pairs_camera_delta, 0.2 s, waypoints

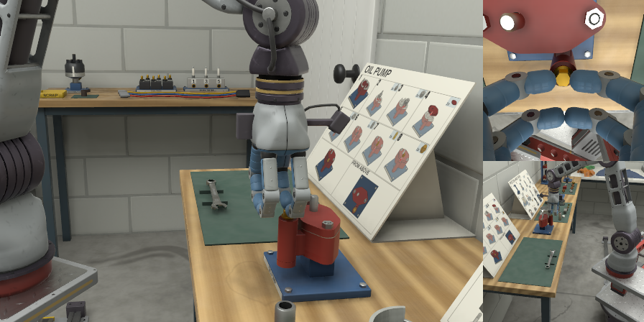R 45 70 658, -1 96 26, 15 26 -95, 10, tips 19 -13 131, 18 13 131, -18 8 129, -18 -7 130. Camera 343, 2 -96 -26

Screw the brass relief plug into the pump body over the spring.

position x=+10 y=+4 z=-12 rotation rx=+0.7 ry=-52.8 rz=-14.4 grip=+4 thumb thumb_x=+0 thumb_y=-2 thumb_z=+0 index index_x=+0 index_y=+3 index_z=+0 middle middle_x=+0 middle_y=+6 middle_z=+1 ring ring_x=+0 ring_y=-7 ring_z=+1
